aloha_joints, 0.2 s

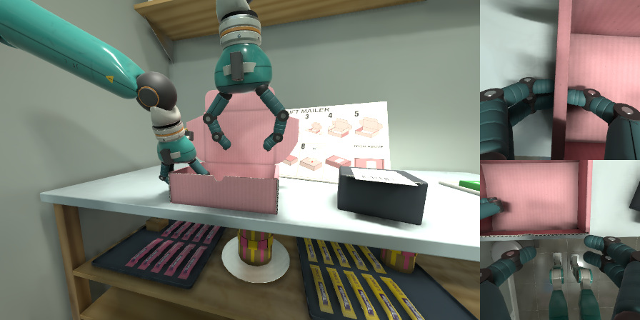R joints 153 30 -104 95 -67 68 -5, 465 80 933, 21 -2 -98, 3 -100 3, 59, tips 0 -38 138, 12 37 139, -12 37 139. L joints 129 81 -112 120 -112 55 -14, 549 252 815, 42 1 -91, 1 -100 -1, 9, tips 0 13 128, 12 -13 130, -12 -13 130. Torso joints 364. Base. Head 14 8. Camera 182 22 946, 96 24 -14, 24 -97 0
[2.248, 1.415, -1.961, 2.099, -1.947, 0.954, -0.248, 0.07, 0.000, 0.013, 0.128, 0.012, -0.013, 0.130, -0.012, -0.013, 0.130, 2.677, 0.532, -1.820, 1.655, -1.162, 1.195, -0.080, 0.47, 0.000, -0.038, 0.138, 0.012, 0.037, 0.139, -0.012, 0.037, 0.139, 0.364, 0.000, 0.000, 0.000, 0.244, 0.140]

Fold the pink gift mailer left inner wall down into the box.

[2.247, 1.415, -1.961, 2.099, -1.948, 0.954, -0.248, 0.13, 0.000, 0.017, 0.128, 0.012, -0.016, 0.130, -0.012, -0.016, 0.130, 2.677, 0.531, -1.821, 1.655, -1.163, 1.194, -0.079, 0.47, 0.000, -0.039, 0.138, 0.012, 0.038, 0.139, -0.012, 0.038, 0.139, 0.364, 0.000, 0.000, 0.000, 0.244, 0.140]
